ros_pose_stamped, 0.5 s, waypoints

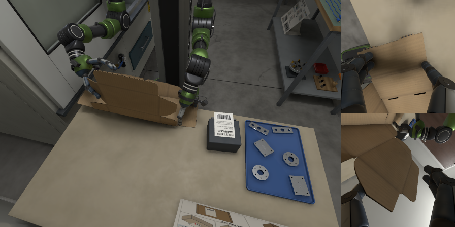R 614 -82 1015, 36 91 -22, -66 41 63, 110, tips 0 -65 145, 12 62 147, -12 62 147. L 556 234 818, 0 0 -100, 95 -32 -1, 104, tips 0 61 146, 12 -61 147, -12 -60 147. Base. Camera 1015 299 1472, -55 -17 -82, -24 97 -4
right_pose: {position: {x: 0.6141, y: -0.0821, z: 1.0153}, orientation: {x: -0.190, y: 0.757, z: 0.507, w: 0.366}}
right_gripper: {position: 0.1101}
right_thumb: {thumb_x: 0.0000, thumb_y: -0.0649, thumb_z: 0.1453}
right_index: {index_x: 0.0115, index_y: 0.0623, index_z: 0.1469}
right_middle: {middle_x: -0.0115, middle_y: 0.0623, middle_z: 0.1469}
left_pose: {position: {x: 0.5559, y: 0.2338, z: 0.8182}, orientation: {x: -0.813, y: -0.582, z: 0.001, w: 0.003}}
left_gripper: {position: 0.1041}
left_thumb: {thumb_x: 0.0000, thumb_y: 0.0608, thumb_z: 0.1458}
left_index: {index_x: 0.0115, index_y: -0.0609, index_z: 0.1466}
left_middle: {middle_x: -0.0115, middle_y: -0.0600, middle_z: 0.1465}
base: {forward: 0.0000, left: 0.0000, turn_left: 0.000}

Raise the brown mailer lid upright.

right_pose: {position: {x: 0.5372, y: -0.0853, z: 1.0007}, orientation: {x: -0.252, y: 0.734, z: 0.478, w: 0.413}}
right_gripper: {position: 0.1083}
right_thumb: {thumb_x: 0.0000, thumb_y: -0.0633, thumb_z: 0.1461}
right_index: {index_x: 0.0115, index_y: 0.0626, index_z: 0.1468}
right_middle: {middle_x: -0.0115, middle_y: 0.0626, middle_z: 0.1468}
left_pose: {position: {x: 0.5535, y: 0.2336, z: 0.8093}, orientation: {x: -0.813, y: -0.583, z: 0.002, w: 0.004}}
left_gripper: {position: 0.1032}
left_thumb: {thumb_x: 0.0000, thumb_y: 0.0614, thumb_z: 0.1451}
left_index: {index_x: 0.0115, index_y: -0.0579, index_z: 0.1476}
left_middle: {middle_x: -0.0115, middle_y: -0.0600, middle_z: 0.1472}
base: {forward: -0.0001, left: 0.0000, turn_left: 0.000}
